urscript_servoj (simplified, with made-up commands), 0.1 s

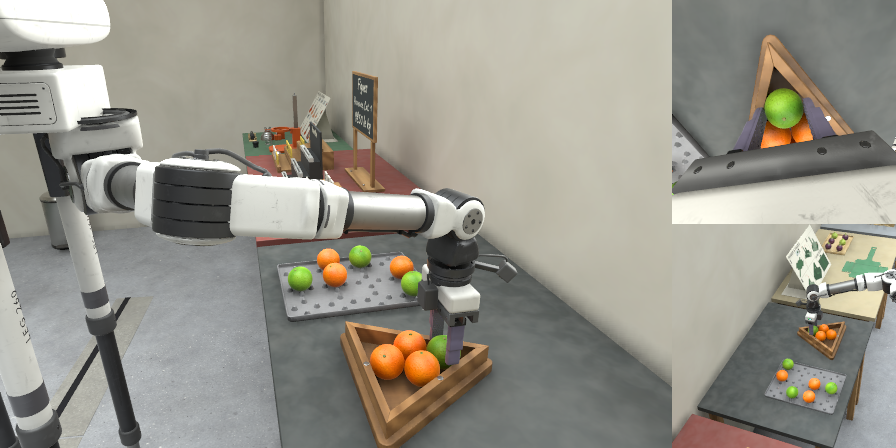R joints 63 99 -104 88 -80 77 19, 771 -198 861, 0 -1 -100, 6 -100 1, 52. Torso joints 632. Base. Camera 516 -804 1325, 13 92 -37, 99 -14 -2
servoj([1.0926, 1.7320, -1.8132, 1.5327, -1.4037, 1.3457, 0.3393])
rq_move(134)
set_torso([0.632])
set_base([0.000, 0.000, 0.0000])

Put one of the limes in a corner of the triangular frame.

rq_move(100)
